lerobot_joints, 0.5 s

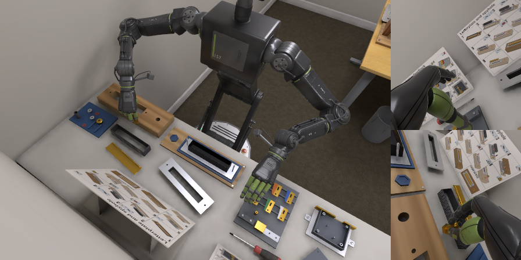R joints 48 66 -54 113 70 -57 5, 467 -256 102, 1 -3 -100, 80 60 -1, 4, tips 16 36 124, 24 54 125, 6 57 125, -10 43 56, -22 42 51. L joints 2 61 -6 120 27 -42 38, 512 340 152, 50 -3 -86, -86 8 -50, 96, tips 15 12 123, 21 -106 124, 4 -106 125, -13 -107 122, -28 -104 102. Torso joints 467. Base. Camera 905 329 1007, -48 -29 -83, -54 84 3
{"right_j1.pos": 48.2, "right_j2.pos": 65.9, "right_j3.pos": -53.6, "right_j4.pos": 112.6, "right_j5.pos": 69.7, "right_j6.pos": -57.4, "right_j7.pos": 4.7, "right_grip.pos": 4, "right_thumb_x.pos": 15.5, "right_thumb_y.pos": 36.5, "right_thumb_z.pos": 124.2, "right_index_x.pos": 24.0, "right_index_y.pos": 53.5, "right_index_z.pos": 124.9, "right_middle_x.pos": 5.5, "right_middle_y.pos": 56.8, "right_middle_z.pos": 125.4, "right_ring_x.pos": -10.2, "right_ring_y.pos": 42.6, "right_ring_z.pos": 55.9, "right_little_x.pos": -22.0, "right_little_y.pos": 42.0, "right_little_z.pos": 51.0, "left_j1.pos": 1.5, "left_j2.pos": 61.4, "left_j3.pos": -5.6, "left_j4.pos": 120.3, "left_j5.pos": 27.4, "left_j6.pos": -41.6, "left_j7.pos": 37.7, "left_grip.pos": 100, "left_thumb_x.pos": 15.0, "left_thumb_y.pos": 12.0, "left_thumb_z.pos": 123.1, "left_index_x.pos": 21.1, "left_index_y.pos": -105.7, "left_index_z.pos": 124.2, "left_middle_x.pos": 4.0, "left_middle_y.pos": -106.2, "left_middle_z.pos": 125.3, "left_ring_x.pos": -12.6, "left_ring_y.pos": -106.9, "left_ring_z.pos": 121.5, "left_little_x.pos": -28.1, "left_little_y.pos": -104.4, "left_little_z.pos": 102.2, "t1.pos": 467.2, "forward.pos": 0.0, "left.pos": 0.0, "turn_left.pos": 0.0}

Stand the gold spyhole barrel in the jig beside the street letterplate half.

{"right_j1.pos": 50.1, "right_j2.pos": 49.0, "right_j3.pos": -60.2, "right_j4.pos": 125.3, "right_j5.pos": 42.5, "right_j6.pos": -75.2, "right_j7.pos": 39.3, "right_grip.pos": 0, "right_thumb_x.pos": 16.4, "right_thumb_y.pos": 51.3, "right_thumb_z.pos": 119.3, "right_index_x.pos": 22.4, "right_index_y.pos": 47.7, "right_index_z.pos": 122.6, "right_middle_x.pos": 5.7, "right_middle_y.pos": 46.5, "right_middle_z.pos": 120.1, "right_ring_x.pos": -10.3, "right_ring_y.pos": 42.8, "right_ring_z.pos": 55.7, "right_little_x.pos": -21.5, "right_little_y.pos": 41.5, "right_little_z.pos": 51.3, "left_j1.pos": 1.5, "left_j2.pos": 61.4, "left_j3.pos": -5.5, "left_j4.pos": 120.4, "left_j5.pos": 27.4, "left_j6.pos": -41.6, "left_j7.pos": 37.7, "left_grip.pos": 100, "left_thumb_x.pos": 15.0, "left_thumb_y.pos": 11.9, "left_thumb_z.pos": 123.1, "left_index_x.pos": 21.1, "left_index_y.pos": -105.6, "left_index_z.pos": 124.2, "left_middle_x.pos": 4.0, "left_middle_y.pos": -106.2, "left_middle_z.pos": 125.3, "left_ring_x.pos": -12.6, "left_ring_y.pos": -106.9, "left_ring_z.pos": 121.5, "left_little_x.pos": -28.2, "left_little_y.pos": -104.4, "left_little_z.pos": 102.2, "t1.pos": 466.9, "forward.pos": 0.1, "left.pos": -0.1, "turn_left.pos": 0.0}
